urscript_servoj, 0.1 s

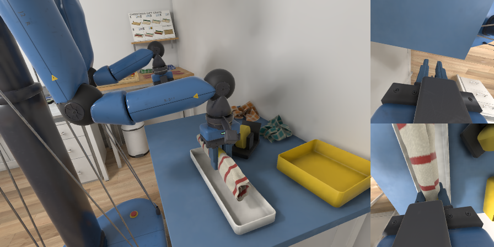R joints 10 3 96 0 -98 -103, 448 -280 62, 0 0 -100, 100 5 0, 27. L joints -3 -10 122 0 -106 -85, 379 203 131, 8 0 -100, -100 -3 -8, 21. Torso joints 753. Base. Camera 275 -688 397, 18 89 -42, 97 -24 -10
servoj([0.1734, 0.0467, 1.6677, 0.0024, -1.7139, -1.7950]) # right
rq_move(181) # right
servoj([-0.0473, -0.1797, 2.1207, -0.0085, -1.8583, -1.4917]) # left
rq_move(199) # left
set_torso([0.753])
set_base([0.000, 0.000, 0.0000])

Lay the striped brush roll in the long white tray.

servoj([0.1988, 0.0545, 1.6459, 0.0010, -1.6989, -1.8203]) # right
rq_move(204) # right
set_base([0.000, 0.000, -0.0001])
